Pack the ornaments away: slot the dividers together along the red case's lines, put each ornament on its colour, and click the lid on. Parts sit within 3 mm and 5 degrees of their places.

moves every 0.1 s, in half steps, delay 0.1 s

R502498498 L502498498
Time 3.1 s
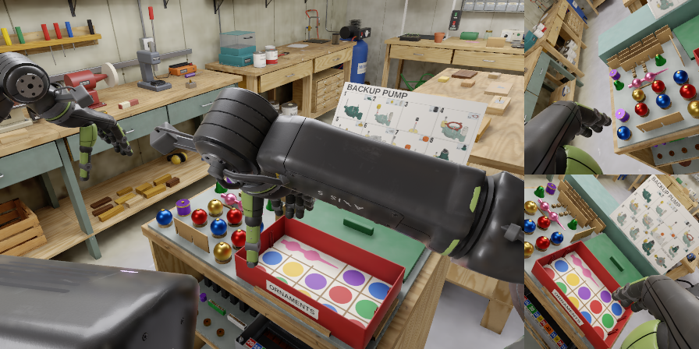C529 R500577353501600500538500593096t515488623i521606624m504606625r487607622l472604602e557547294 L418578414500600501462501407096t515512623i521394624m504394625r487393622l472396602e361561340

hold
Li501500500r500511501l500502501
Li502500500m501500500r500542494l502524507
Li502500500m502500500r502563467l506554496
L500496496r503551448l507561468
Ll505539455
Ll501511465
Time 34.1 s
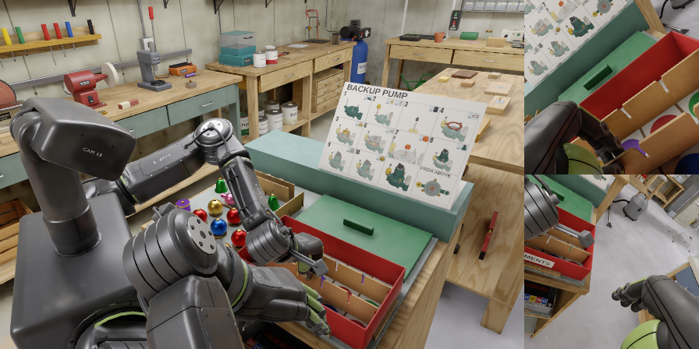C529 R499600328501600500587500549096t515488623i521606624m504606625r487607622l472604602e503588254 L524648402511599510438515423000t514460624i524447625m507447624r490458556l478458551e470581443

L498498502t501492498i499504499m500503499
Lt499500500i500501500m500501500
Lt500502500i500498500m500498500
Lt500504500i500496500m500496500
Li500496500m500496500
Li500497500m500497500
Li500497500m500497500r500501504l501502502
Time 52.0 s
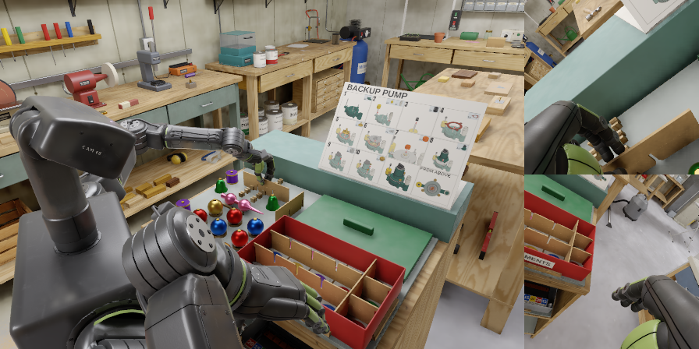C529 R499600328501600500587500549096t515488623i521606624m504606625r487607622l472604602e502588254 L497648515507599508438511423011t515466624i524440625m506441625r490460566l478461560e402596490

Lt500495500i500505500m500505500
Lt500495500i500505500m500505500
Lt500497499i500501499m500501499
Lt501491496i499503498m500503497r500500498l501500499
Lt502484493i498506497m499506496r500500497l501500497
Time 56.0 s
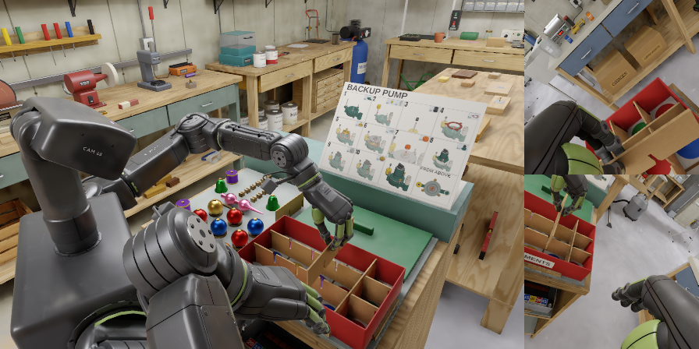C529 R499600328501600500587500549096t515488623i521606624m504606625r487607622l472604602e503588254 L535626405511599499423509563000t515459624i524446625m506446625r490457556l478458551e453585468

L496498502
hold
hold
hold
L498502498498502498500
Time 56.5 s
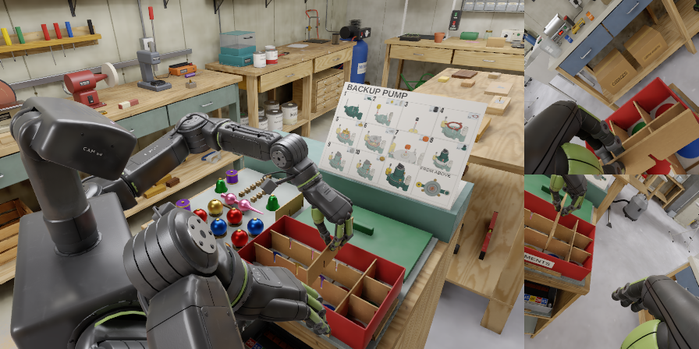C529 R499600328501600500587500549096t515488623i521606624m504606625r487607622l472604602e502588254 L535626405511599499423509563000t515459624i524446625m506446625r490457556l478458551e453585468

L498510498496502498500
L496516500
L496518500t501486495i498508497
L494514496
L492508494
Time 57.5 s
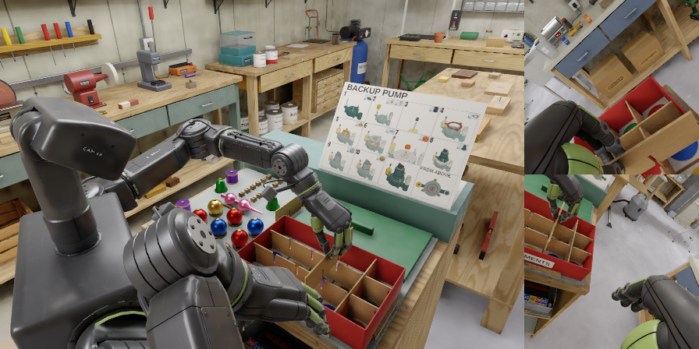C529 R499600328501600500587500549096t515488623i521606624m504606625r487607622l472604602e502588254 L535632404509599493423511563000t514460624i524447625m506447625r490457556l478458551e453590470

L500526502498500502500
L498526502
L498520502e502506500
L498520502e498502502
L498522502
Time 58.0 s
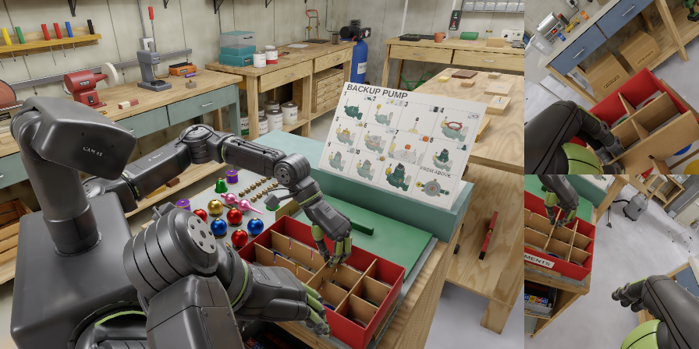C529 R499600328501600500587500549096t515488623i521606624m504606625r487607622l472604602e502588254 L535639405507599492423511563000t514460624i524447625m506446625r490457556l478458551e454594470

L498526502
L498528500
L496524500
L496518500
L498508502
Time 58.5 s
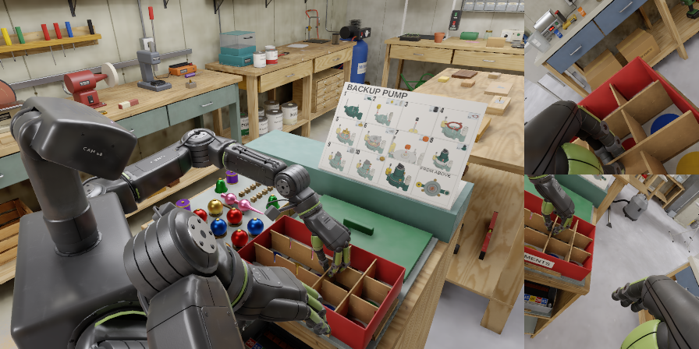C529 R499600328501600500587500549096t515488623i521606624m504606625r487607622l472604602e502588254 L535646405507599492423511563000t514460624i524447625m506446625r490457556l478458551e454597470

L498502502
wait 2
Lt501492497i499504498m500503498
Lt500501500i500501500m500501500
Lt500502500i500498500m500498500
Lt500504500i500496500m500496500
Lt500504500i500495500m500495500
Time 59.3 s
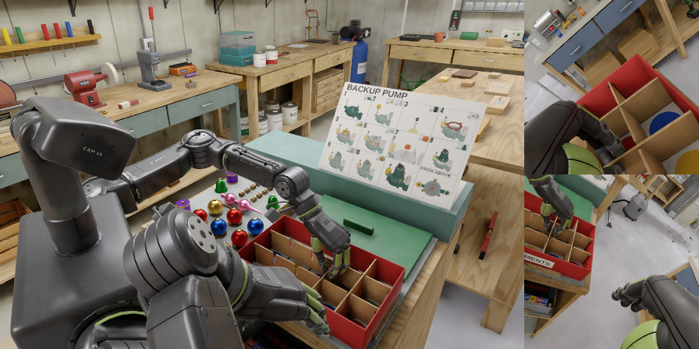C529 R499600328501600500587500549096t515488623i521606624m504606625r487607622l472604602e502588254 L535647405507599492423511563002t514462624i524445625m506445625r490457556l478458551e454598470

Lr500500501
Li500497500r500501502l500500503
Lm500499500r500502506l501502505
L498482500t501501500m500499500r500501503l500501503
L496456500r500502506l501502505
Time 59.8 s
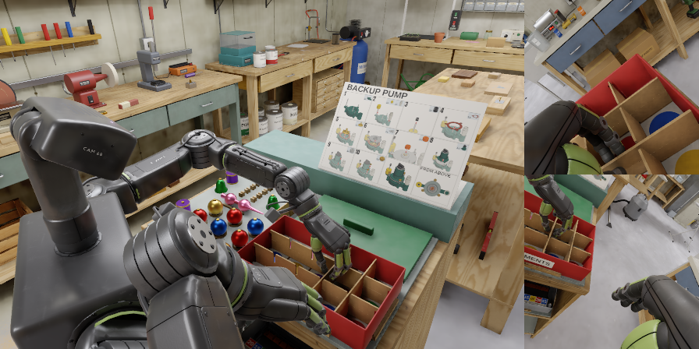C529 R499600328501600500587500549096t515488623i521606624m504606625r487607622l472604602e502588254 L535647405507599492423511563010t514466624i524440625m506441625r490458560l478459555e454598470

L494436516r500501505
L487434546
L482446574r500500502l500500502e461482527
L480466592r500500501
L480484600
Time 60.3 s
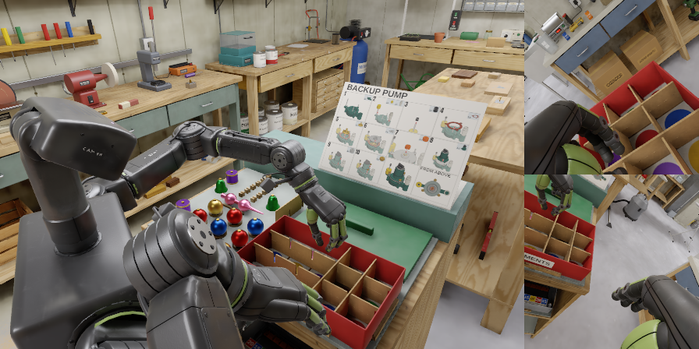C529 R499600328501600500587500549096t515488623i521606624m504606625r487607622l472604602e502588254 L533633416508599492423511563012t515466624i524440625m506440625r490460565l478461559e449593474

L480494602
L480498602
L478498604e453512525
L478498604500502498500e458508521
L478498604
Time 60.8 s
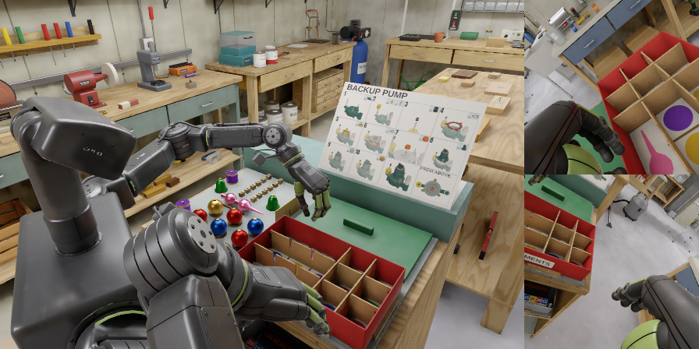C529 R499600328501600500587500549096t515488623i521606624m504606625r487607622l472604602e502588254 L528632444508599492423511563012t515466624i524440625m506440625r490460566l478461560e436597482

L478498604
L480498602
L480504602
L480508602e490506504
L482518590e496506502
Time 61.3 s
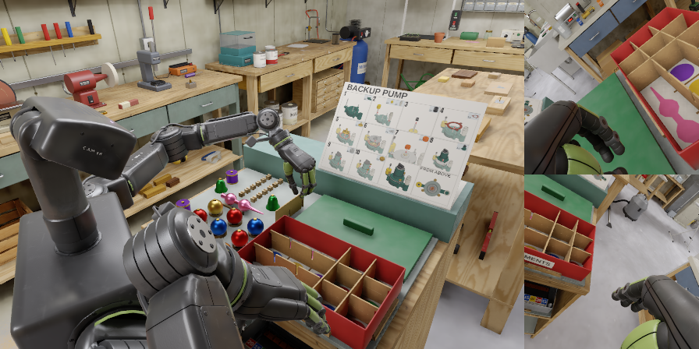C529 R499600328501600500587500549096t515488623i521606624m504606625r487607622l472604602e502588254 L522633472508599492424511563012t515466624i524440625m506440625r490460566l478461560e429601485

L487532568
L491532540
L496514518502500498500
hold
hold
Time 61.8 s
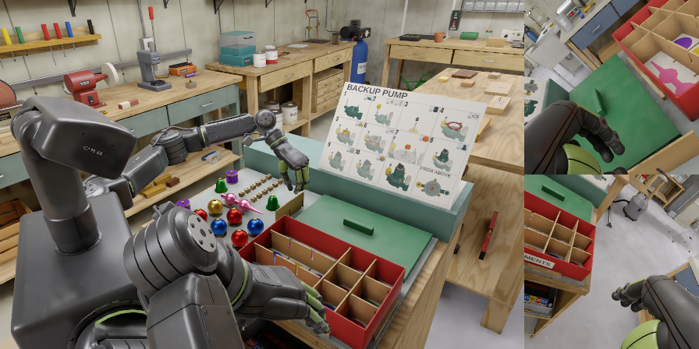C529 R499600329501600500587500549096t515488623i521606624m504606625r487607622l472604602e502588254 L520640485509599493424511564012t515466624i524440625m506440625r490460566l478461560e429603486

hold
L498498498
L498502498
L498520498
L498540498
L498544498
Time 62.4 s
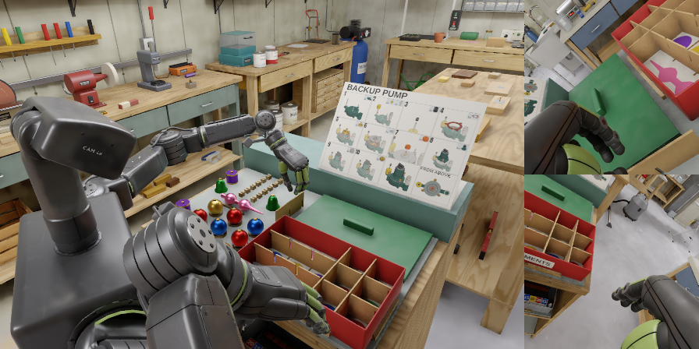C529 R499600328501600500587500549096t515488623i521606624m504606625r487607622l472604602e502588254 L520641484509599493424511564012t515466624i524440625m506440625r490460566l478461560e428604486

L498536500
L498518500
L498504500
hold
hold
hold
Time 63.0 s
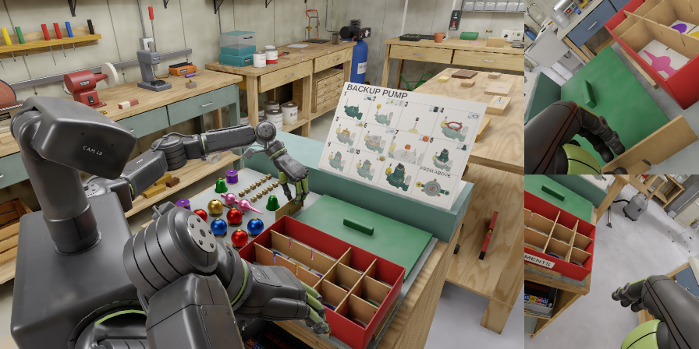C529 R499600328501600500587500549096t515488623i521606624m504606625r487607622l472604602e502588254 L520649484509599493424511563012t515466624i524440625m506440625r490460566l478461560e428608486

hold
L498498498
hold
L498498498
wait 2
Lt500496500i500504500m500504500
hold
Lt500496500i500504500m500505500
Lt500496500i500504500m500505500
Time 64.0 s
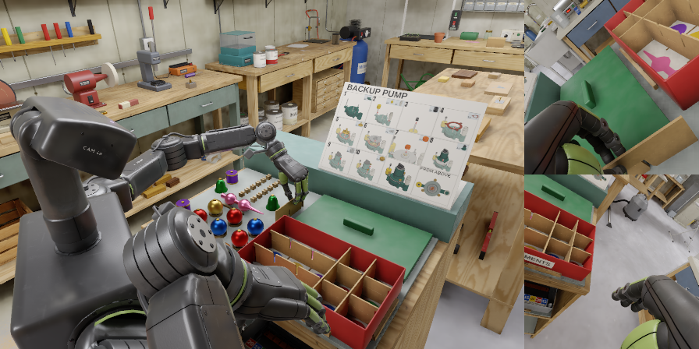C529 R499600328501600500587500549096t515488623i521606624m504606625r487607622l472604602e502588254 L520649484509599493424511563005t515463624i524443625m506443625r490460566l478461560e428608486

Lt500496500i500504500m500505500
Lt500498500i500505500m500504500
Lt500496499i499501500m500501499
Lt501489496i499503498m500504497r500500498l501500498
Lt502483493i498505497m499506496r500500497
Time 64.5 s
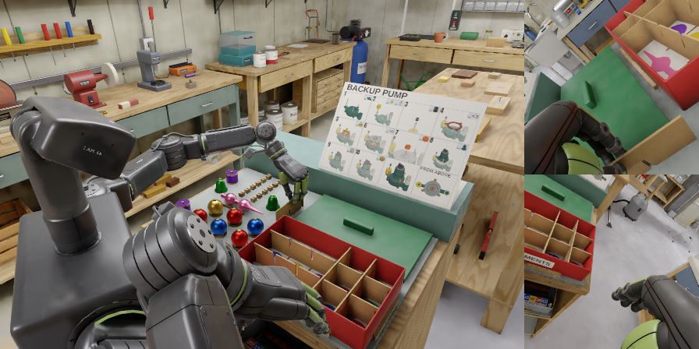C529 R499600328501600500587500549096t515488623i521606624m504606625r487607622l472604602e502588254 L520649484509599493424511563000t515462625i524446626m506447626r490460566l478461560e428608486

Lt502483493i498507497m499507496l501499497
L498492500i498509497m499508496r500500497
L498470498t501485494r500500497l501500498
Re500500500 L498442498l500500498e506470498
L500418498500502500500r500500497l500500498e512456496
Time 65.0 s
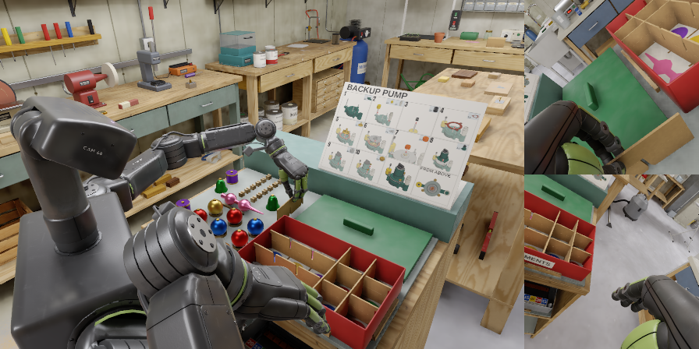C529 R499600329501600499587500549096t515488623i521606624m504606625r487607622l472604602e502588254 L520645484508599493424511563000t515460624i523446625m506447625r490460561l479460556e428607486

L498406492
L499418464500500500500r500499497l500499498
L497442432500498502500
L498466412
L498482402r500499498l500499498
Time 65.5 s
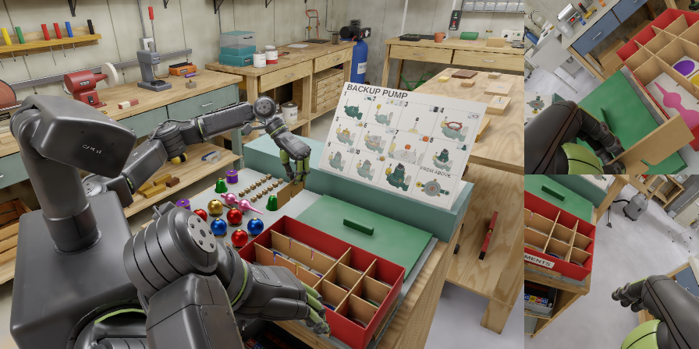C529 R499600328501600500587500549096t515488623i521606624m504606625r487607622l472604602e502588254 L520626474508599493424511564000t515460624i523446625m506447625r490459558l478459553e428598486

L498492400500500500500e494488500
L498496400500498500500e498482498
L498498400r499498499
L498498400500500500500
L498500400500500502500
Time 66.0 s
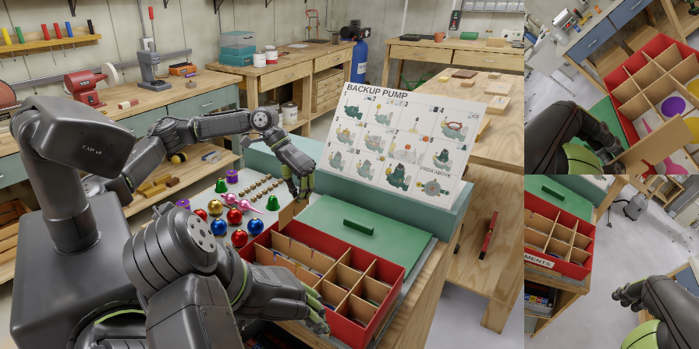C529 R499600328501600500587500549096t515488623i521606624m504606625r487607622l472604602e502588254 L520625447508599493423510563000t515460624i523446625m506447625r490457556l478458551e428594485

L498498400
L498500400500498500500e528476483
L498504404502498500500
L498508418
L497512436
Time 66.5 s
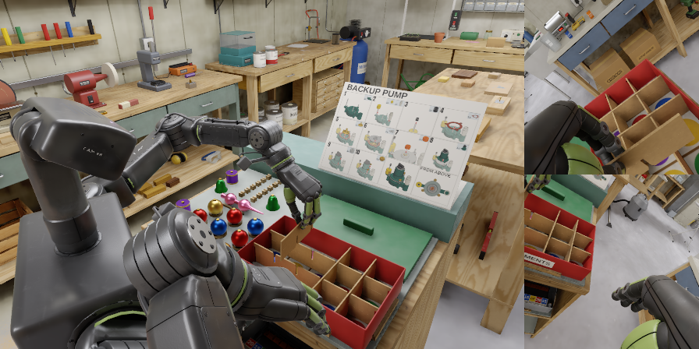C529 R499600328501600500587500549096t515488623i521606624m504606625r487607622l472604602e502588254 L520625421507600494422509562000t515460624i523446625m506447625r489457556l478458551e436590481

L499510466
hold
hold
L496498502
hold
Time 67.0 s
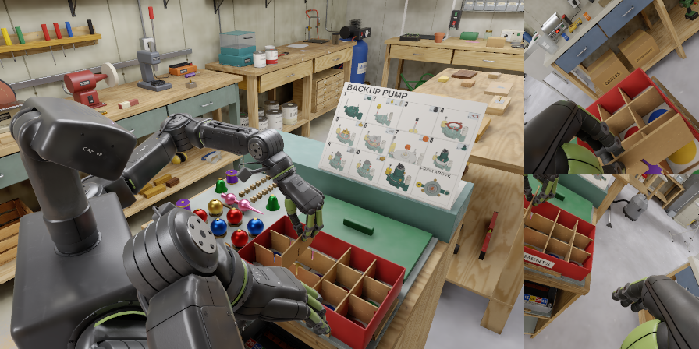C529 R499600328501600500587500549096t515488623i521606624m504606625r487607622l472604602e502588254 L521627414507600494422509562000t515460624i523446625m506447625r489457556l478458551e440589479

L498506498494506500500
L500516498490510498500
L500522500
L498524502
L496528500
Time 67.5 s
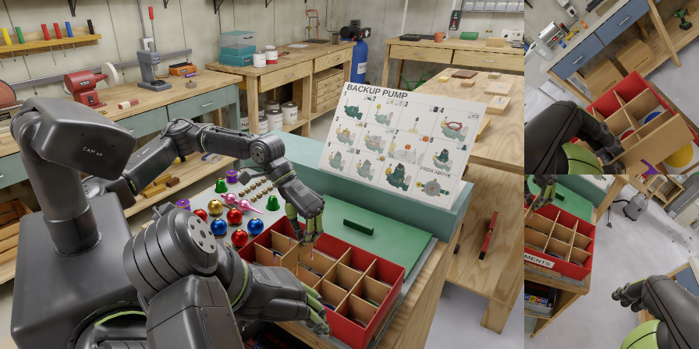C529 R499600328501600500587500549096t515488623i521606624m504606625r487607622l472604602e502588254 L521631414508599489425513565000t515460624i523446625m506447625r489457556l478458551e440593480

L496530498
L496528498e498504502
L496526500e498506502
L496524502e502510500
L498528502
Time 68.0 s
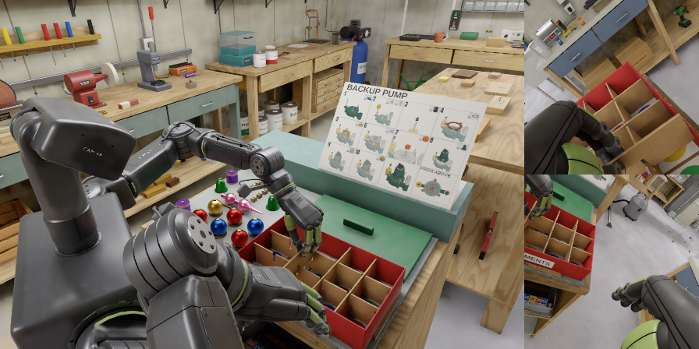C529 R499600328501600500587500549096t515488623i521606624m504606625r487607622l472604602e502588254 L521639413508599489425513565000t515460624i523447625m506447625r489457556l478458551e440595480

L498528500
L498530500
L498524500
L498518502
L498510500
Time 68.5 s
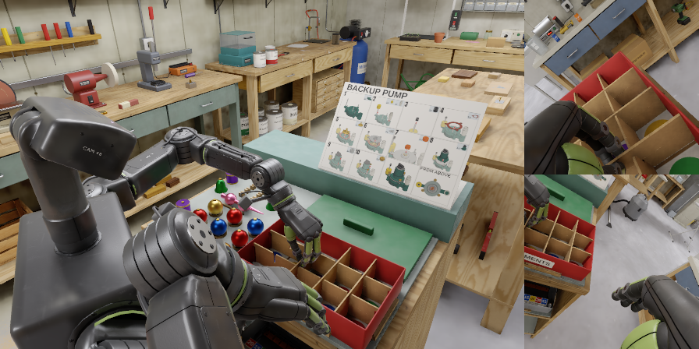C529 R499600328501600500587500549096t515488623i521606624m504606625r487607622l472604602e502588254 L521646413507599489425513565000t515460624i523447625m506447625r489457556l478458551e440599480

L498502500
hold
Lt500485494i498508496m500507497
Lt500488496i499506497m500505498
Lt500496499i500502499m500502499
Lt500501500i500499500m499499500
Lt500503500i500497501m500497500
Lt500505500i500495500m500495500
Lt500507500i500493500m500492500r500502504l501502502
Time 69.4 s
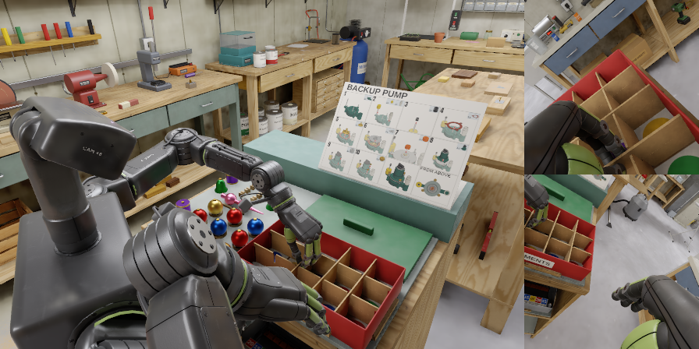C529 R499600328501600500587500549096t515488623i521606624m504606625r487607622l472604602e502588254 L521647413508599490425513565002t515462624i523445625m506446625r489457556l478458551e440600481

Lt500505500m500494500r500501503l500501503
Lr500502507l501502506
L498494502r500501504l500500504
L498470502
L494444504500498500500r500500502l500500502
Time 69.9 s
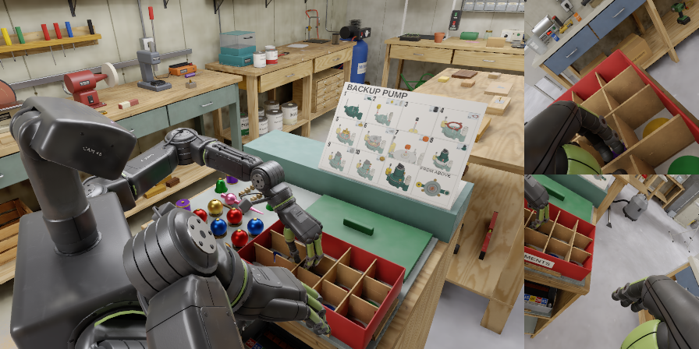C529 R499600328501600500587500549096t515488623i521606624m504606625r487607622l472604602e502588254 L521647413507599489425513565015t515468624i523438625m506438625r490459562l478460556e440600481

L476434511500488506500e478454506
L458440521500478512500r500500502e466450509
L445456529500470514500r500500502l501500501
L441476531500468516500
L441490533500466518500
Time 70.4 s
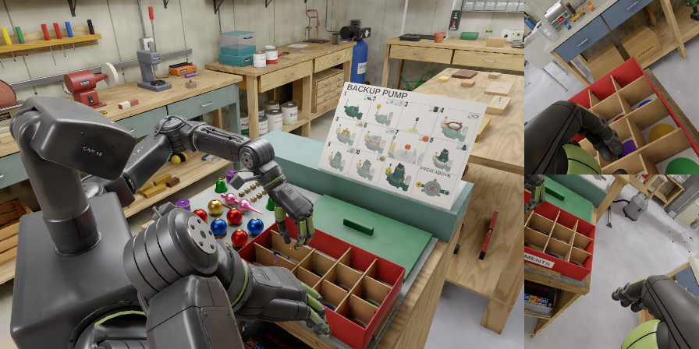C529 R499600328501600500587500549096t515488623i521606624m504606625r487607622l472604602e502588254 L513633417502599490416508554015t515468624i523438625m506438625r490459565l478460558e433590483

L441494531500466518500r500501501l500501501
L441496531500468518500
L441498531500468516500
L441498531500466516500
L441498531500468518500
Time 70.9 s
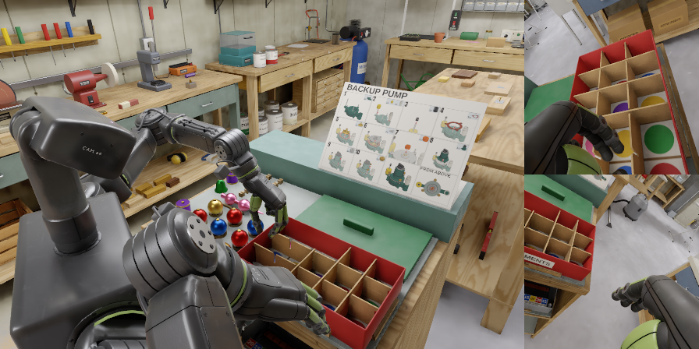C529 R499600328501600500587500549096t515488623i521606624m504606625r487607622l472604602e502588254 L497632425490599488404494526015t515468624i523438625m506438625r490460566l478461560e420587486

L443498533500468518500e454490505
L443500533500468518500e454492503
L443498531500468516500e452496503
L441500531500468516500
L441498531500468518500
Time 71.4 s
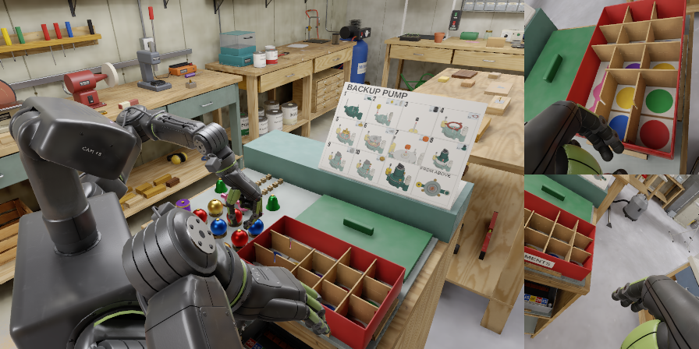C529 R499600328501600500587500549096t515488623i521606624m504606625r487607622l472604602e502588254 L481632433480596482402478496015t515468624i523438625m506438625r490460566l478461560e406585488

L443500531500468518500
L443500531500468518500
L443500533500468518500
L443498533500468516500
L441500531500468516500
